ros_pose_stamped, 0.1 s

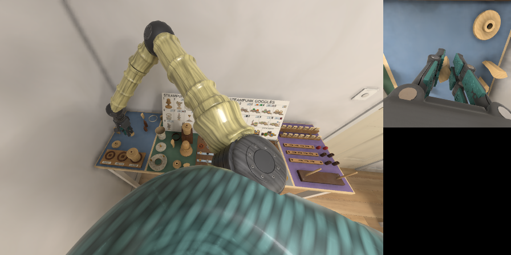R 798 -188 88, 5 1 -100, 96 28 5, 20. Base. Camera 98 -58 848, 38 -47 -79, -78 -63 0
pose: {position: {x: 0.7980, y: -0.1883, z: 0.0878}, orientation: {x: 0.600, y: 0.799, z: 0.020, w: 0.015}}
gripper: {position: 0.0199}
base: {forward: 0.0000, left: 0.0000, turn_left: 0.000}

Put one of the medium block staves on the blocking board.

pose: {position: {x: 0.7806, y: -0.1527, z: 0.0935}, orientation: {x: 0.703, y: 0.711, z: 0.017, w: 0.017}}
gripper: {position: 0.0140}
base: {forward: 0.0000, left: 0.0000, turn_left: -0.001}
